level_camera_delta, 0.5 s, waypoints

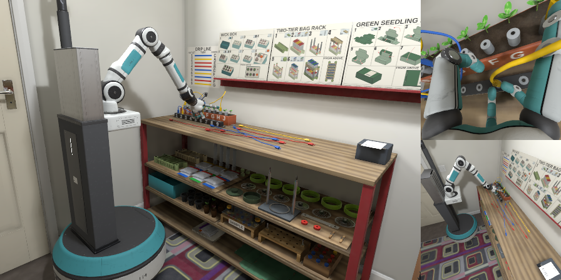R -43 326 1878, 41 59 69, -20 80 -57, 47, tips 0 -32 132, 113 -37 129, 12 29 132, -17 27 133, -113 -36 129. Base. Camera 1173, 1 27 96, 100 -2 0

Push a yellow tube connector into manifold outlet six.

R501498501502500500501t500500500i500500500m506497501r499499500l500500500 B500500500
